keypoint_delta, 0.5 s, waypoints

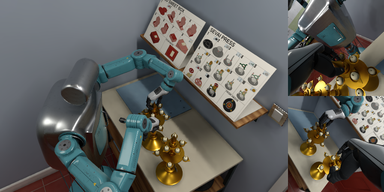R 25 937 681, 0 100 0, 66 0 75, 30, tips 15 15 107, 16 78 107, 6 43 74. L 52 1001 920, 0 100 -1, 91 0 41, 25, tips 19 -26 125, 25 -67 125, 5 -65 126. Base. Camera 1347, 0 71 71, 100 1 0

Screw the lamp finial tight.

R500500500503500504497500497t500500500i500500500m500500500 L499500500490501535512501468t496508500i499494500m501492500
